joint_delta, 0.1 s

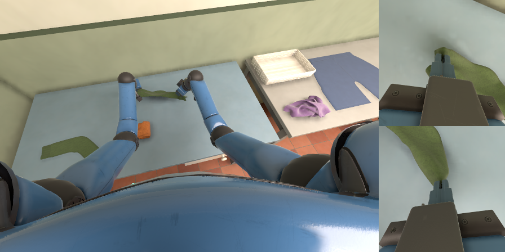R joints -14 31 71 19 -76 -37, 674 9 884, 33 41 -85, 77 -63 0, 3. L joints 4 32 69 -8 -70 14, 731 285 882, 50 16 -85, 30 -96 0, 4. Torso joints 675. Base. Camera 93 -6 1580, 44 -4 -90, -9 -100 0

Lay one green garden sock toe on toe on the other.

R500516557496429523502 L500514560503425490502 B500500500
